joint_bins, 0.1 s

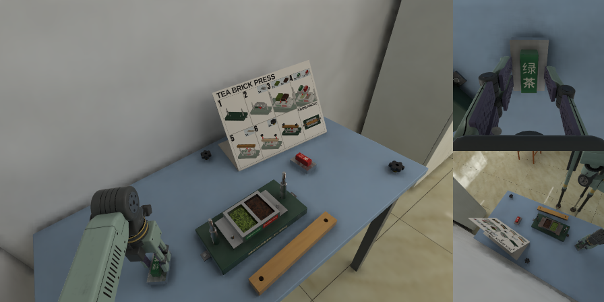R joints -64 96 86 102 83 93 4, 718 111 51, 0 0 -100, 67 74 0, 42. Torso joints 617. Base. Camera 326 114 665, 61 -45 -65, -67 -74 -12

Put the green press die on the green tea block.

128 127 129 129 129 127 128 20 128 128 128 128
